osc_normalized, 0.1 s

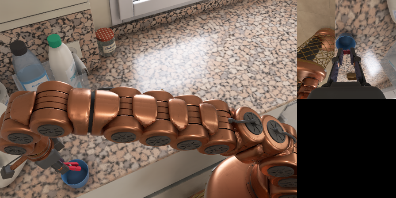R 342 576 121, 3 -16 -99, 98 21 0, 20. Camera -46 489 839, 55 -26 -79, -43 -90 1

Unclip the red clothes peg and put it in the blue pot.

[-0.001, -0.005, -0.071, 0.000, 0.000, 0.000, 0.79]
